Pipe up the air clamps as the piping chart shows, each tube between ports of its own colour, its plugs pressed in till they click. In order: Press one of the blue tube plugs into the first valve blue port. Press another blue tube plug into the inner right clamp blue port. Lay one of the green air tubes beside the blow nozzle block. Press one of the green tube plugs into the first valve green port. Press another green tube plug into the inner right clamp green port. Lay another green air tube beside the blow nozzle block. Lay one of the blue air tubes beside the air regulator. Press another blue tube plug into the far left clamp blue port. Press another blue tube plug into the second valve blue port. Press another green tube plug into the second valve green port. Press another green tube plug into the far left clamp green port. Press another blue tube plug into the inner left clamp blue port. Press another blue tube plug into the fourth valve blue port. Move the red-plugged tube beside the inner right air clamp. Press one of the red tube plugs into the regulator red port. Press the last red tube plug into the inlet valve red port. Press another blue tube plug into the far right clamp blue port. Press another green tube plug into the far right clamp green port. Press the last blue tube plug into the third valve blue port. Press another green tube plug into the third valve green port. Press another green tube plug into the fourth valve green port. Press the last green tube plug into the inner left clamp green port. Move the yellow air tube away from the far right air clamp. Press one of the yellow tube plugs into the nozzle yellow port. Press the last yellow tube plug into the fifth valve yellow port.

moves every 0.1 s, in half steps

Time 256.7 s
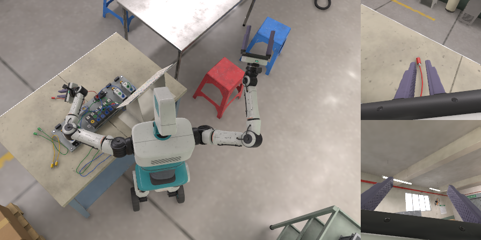C564 R629782518510438578597524506128e626850394 L336974514427563527517478596022e384916422

L487550506453542540500
L489546505471526526500
L489542505489510509500
L494526503
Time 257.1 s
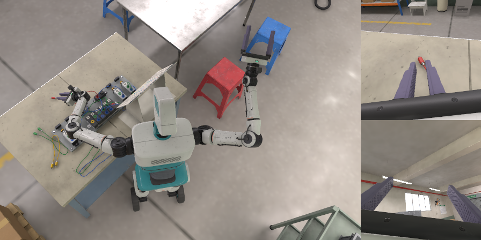C564 R629782518510438578597523506128e626850394 L334984515422556528534501594022e386920425

hold
hold
hold
hold
Le499482508
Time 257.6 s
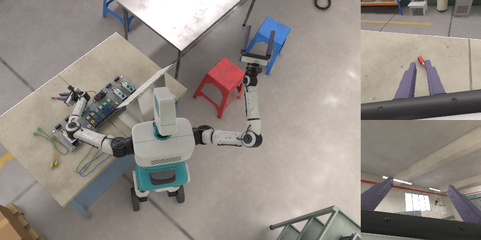C564 R629782518510438578597524506128e626850394 L334984515422556528534500594022e386920425

L502500502e499470512
Le500472514
Le500472514
L500500500500500500500e500470514
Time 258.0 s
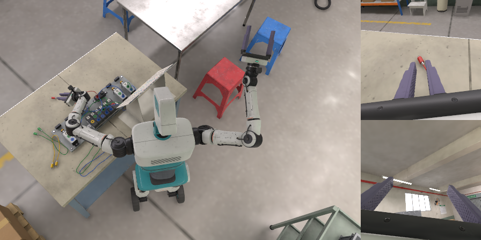C564 R629783518510438578597524506128e626850394 L334984515422556528534500594022e386914428

Le501472512
L500500498e504470516
Le506466519
Le506472519
